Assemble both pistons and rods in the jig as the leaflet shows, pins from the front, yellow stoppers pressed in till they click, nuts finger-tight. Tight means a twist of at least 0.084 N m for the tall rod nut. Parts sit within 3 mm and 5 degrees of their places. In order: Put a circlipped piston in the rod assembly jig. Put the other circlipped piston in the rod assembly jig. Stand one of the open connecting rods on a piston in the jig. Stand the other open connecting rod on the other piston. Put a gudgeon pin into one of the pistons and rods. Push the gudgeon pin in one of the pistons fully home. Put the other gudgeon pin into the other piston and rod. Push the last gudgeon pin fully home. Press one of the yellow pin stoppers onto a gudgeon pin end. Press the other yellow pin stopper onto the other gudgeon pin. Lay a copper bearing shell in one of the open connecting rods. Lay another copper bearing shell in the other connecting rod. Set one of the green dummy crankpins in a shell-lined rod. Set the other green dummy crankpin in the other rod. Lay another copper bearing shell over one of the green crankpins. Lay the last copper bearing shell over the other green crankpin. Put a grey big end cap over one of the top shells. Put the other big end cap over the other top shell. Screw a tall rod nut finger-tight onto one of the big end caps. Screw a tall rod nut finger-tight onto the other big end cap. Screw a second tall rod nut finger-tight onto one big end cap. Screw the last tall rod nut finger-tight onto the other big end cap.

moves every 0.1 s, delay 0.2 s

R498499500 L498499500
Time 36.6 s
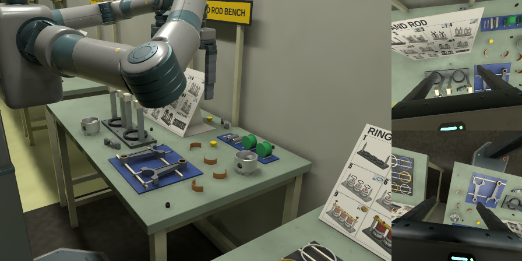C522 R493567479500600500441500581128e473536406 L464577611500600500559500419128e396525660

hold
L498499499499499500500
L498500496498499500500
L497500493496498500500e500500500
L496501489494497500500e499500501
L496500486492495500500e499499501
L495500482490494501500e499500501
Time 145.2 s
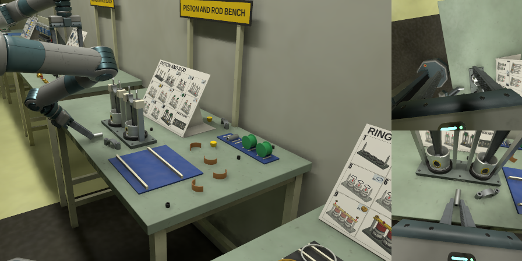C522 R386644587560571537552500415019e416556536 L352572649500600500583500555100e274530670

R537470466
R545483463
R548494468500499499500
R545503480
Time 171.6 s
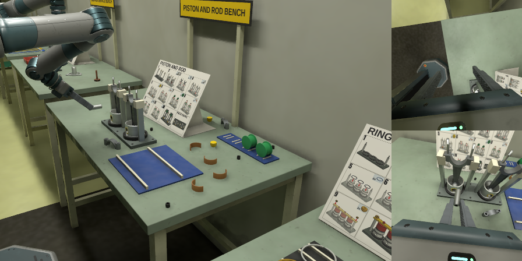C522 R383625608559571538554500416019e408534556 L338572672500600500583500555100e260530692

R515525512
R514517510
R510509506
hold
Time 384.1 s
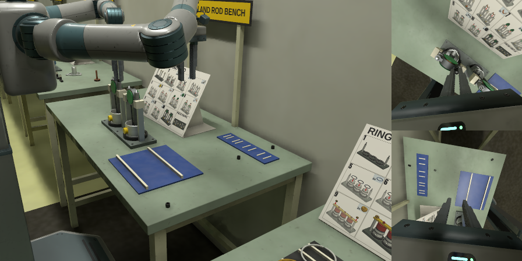C522 R489573541500600500416500446036e474530461 L413594621500600500597500478012e379521698

L498500501500527499500
L498500501499548499500
L499500500500564500500e500506502
L499500500500572500500
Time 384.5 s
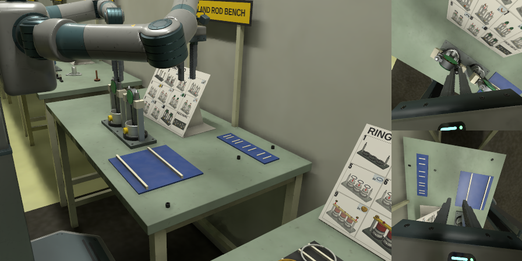C522 R489573541500600500416500446036e474530461 L413594621500600500596500471012e379521698

L499500500500575500500
L498500500500576500500
L498500501500576500500
L498500501500576500500
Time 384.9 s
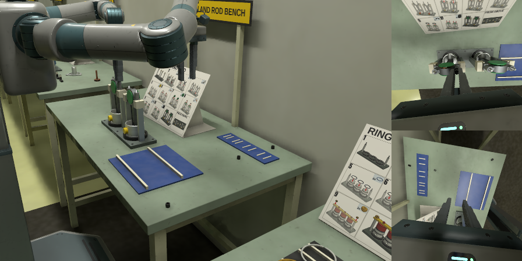C522 R489573541500600500416500446036e474530461 L413594621500600500546500411012e379524698

L498500501500577500500
L498500500500577500500e500505501
L498500500500577500500
L498500500500576500500
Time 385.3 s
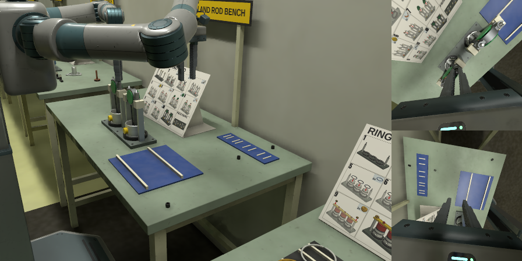C522 R489573541500600500416500446036e474530461 L413594621500600500468500405012e379526699

L498500500500576500500
L499500501500576500500
L499500501500577500500
L499500501500577500500
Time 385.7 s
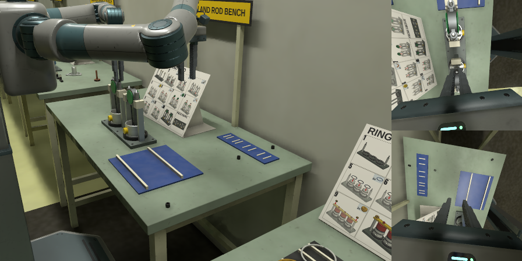C522 R489573541500600500416500446036e474530461 L413594621500600500414500449012e379527698

L498500500500577499500
L498500500500576499500e500505500
L498500500500576499500
L498500501500576500500
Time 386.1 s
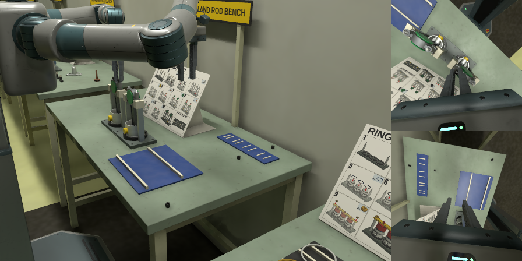C522 R489573541500600500416500446036e474530461 L413594621500600500407500536012e379530698

L499500501500577500500
L499500501500577500500
L499500500500577500500
L498500500500576500500
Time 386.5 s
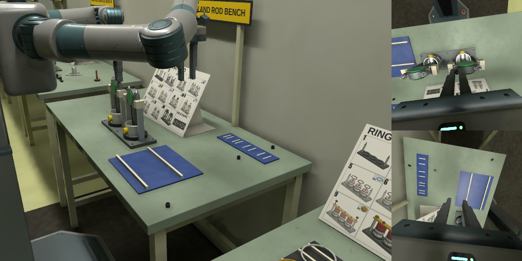C522 R489573541500600500416500446036e474530461 L413594621500600500462500592012e379532699

L498500500500576500500e500504501
L498500500500570500500
L498500501500550500500
hold
